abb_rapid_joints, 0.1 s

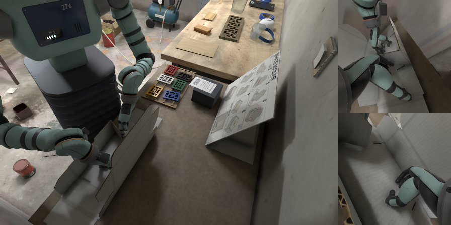R joints 28 24 -31 92 59 -78 17, 476 -100 -3, -3 -3 -100, 73 69 -4, 13, tips 14 22 88, 15 58 87, 5 36 60. L joints 19 18 -36 115 54 -96 30, 368 36 29, -3 4 -100, -66 75 6, 59, tips 13 10 103, 12 -86 105, 5 -37 63. Torso joints 324. Base. Camera 819 -175 665, -47 47 -75, 66 75 6
T_ROB_R: MoveAbsJ [28.2,24.3,-31.5,92.5,59.2,-77.5,16.6], vmax, fine, tool0;
T_ROB_R: g_MoveTo 12.6;
T_ROB_R: Set_thumb [13.8,21.9,88.1];
T_ROB_R: Set_index [14.8,57.7,87.0];
T_ROB_R: Set_middle [5.2,36.5,59.9];
T_ROB_L: MoveAbsJ [18.7,18.0,-36.2,114.6,54.3,-96.1,30.1], vmax, fine, tool0;
T_ROB_L: g_MoveTo 59.3;
T_ROB_L: Set_thumb [12.9,10.4,103.0];
T_ROB_L: Set_index [12.5,-86.4,104.7];
T_ROB_L: Set_middle [5.1,-36.5,62.9];
Set_torso [324.1];
Set_base [0.0,0.0,0.0];

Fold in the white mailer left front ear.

T_ROB_R: MoveAbsJ [27.9,24.1,-32.0,91.0,58.8,-76.9,15.6], vmax, fine, tool0;
T_ROB_R: g_MoveTo 16.7;
T_ROB_R: Set_thumb [13.8,19.2,90.1];
T_ROB_R: Set_index [13.9,59.4,90.9];
T_ROB_R: Set_middle [5.2,36.5,60.4];
T_ROB_L: MoveAbsJ [19.7,14.4,-38.9,112.7,50.8,-96.3,32.2], vmax, fine, tool0;
T_ROB_L: g_MoveTo 60.1;
T_ROB_L: Set_thumb [13.2,10.3,103.1];
T_ROB_L: Set_index [11.8,-90.8,102.6];
T_ROB_L: Set_middle [5.1,-36.7,62.2];
